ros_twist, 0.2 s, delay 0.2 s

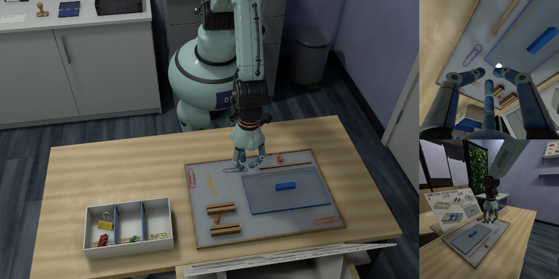R 444 -209 87, 4 -3 -100, 96 -27 5, 18, tips 0 -17 147, 15 9 147, -14 8 147. Base. Camera 1047 -711 982, -59 37 -72, 54 84 -1

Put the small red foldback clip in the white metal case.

twist: {linear: {x: 0.001, y: 0.236, z: -0.041}, angular: {x: 0.03, y: 0.07, z: 0.40}}
gripper: {position: 0.029}
thumb: {thumb_x: 0.000, thumb_y: 0.000, thumb_z: 0.000}
index: {index_x: 0.000, index_y: 0.000, index_z: 0.000}
middle: {middle_x: 0.000, middle_y: 0.000, middle_z: 0.000}
cmd_vel: {linear: {x: 0.000, y: 0.000}, angular: {z: 0.00}}
